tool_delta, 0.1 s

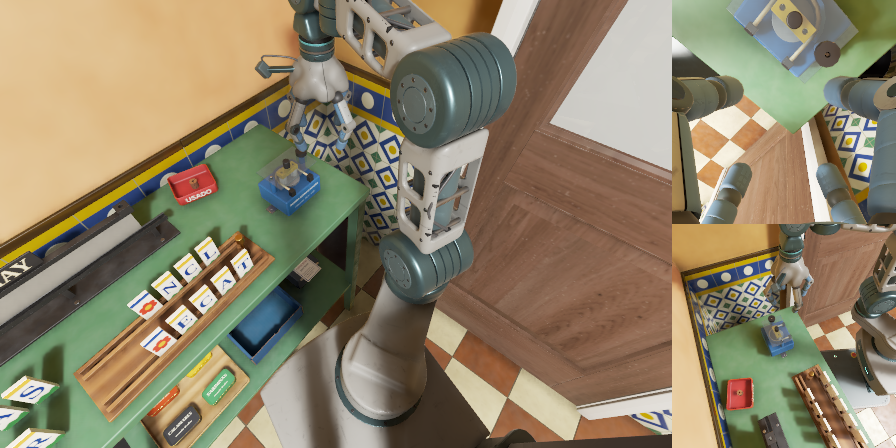R -32 430 552, 0 100 -1, 66 1 75, 90, tips 0 -55 157, 54 0 157, 0 54 157, -54 0 158. Base. Camera 636, 0 81 59, 100 0 0

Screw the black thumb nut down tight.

done
